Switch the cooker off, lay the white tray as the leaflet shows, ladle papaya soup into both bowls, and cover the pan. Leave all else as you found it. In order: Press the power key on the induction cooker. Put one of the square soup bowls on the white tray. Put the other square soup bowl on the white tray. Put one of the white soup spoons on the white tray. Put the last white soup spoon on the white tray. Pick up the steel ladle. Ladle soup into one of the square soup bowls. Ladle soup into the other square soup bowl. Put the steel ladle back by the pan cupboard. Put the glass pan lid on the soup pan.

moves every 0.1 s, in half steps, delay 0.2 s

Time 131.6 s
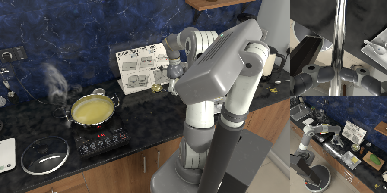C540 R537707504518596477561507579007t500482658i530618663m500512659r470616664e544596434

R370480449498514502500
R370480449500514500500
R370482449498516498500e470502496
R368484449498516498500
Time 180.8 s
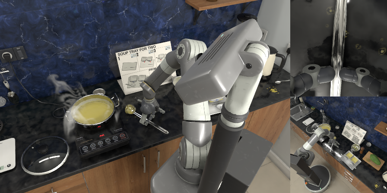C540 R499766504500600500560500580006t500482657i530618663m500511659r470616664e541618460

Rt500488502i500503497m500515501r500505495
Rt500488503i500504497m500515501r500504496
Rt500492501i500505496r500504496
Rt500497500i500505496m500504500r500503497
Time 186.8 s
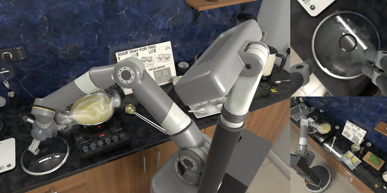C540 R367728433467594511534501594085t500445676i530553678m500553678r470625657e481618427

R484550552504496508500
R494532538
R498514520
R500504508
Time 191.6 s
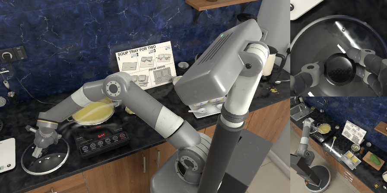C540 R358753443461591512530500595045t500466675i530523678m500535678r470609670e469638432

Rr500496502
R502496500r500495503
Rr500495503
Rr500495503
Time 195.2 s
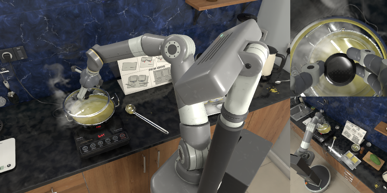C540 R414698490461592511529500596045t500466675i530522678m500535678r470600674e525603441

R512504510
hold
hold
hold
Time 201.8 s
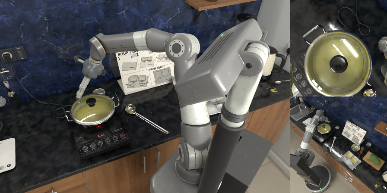C540 R418687496462592512529500596152t500407676i530591678m500591678r470625657e528602440

done
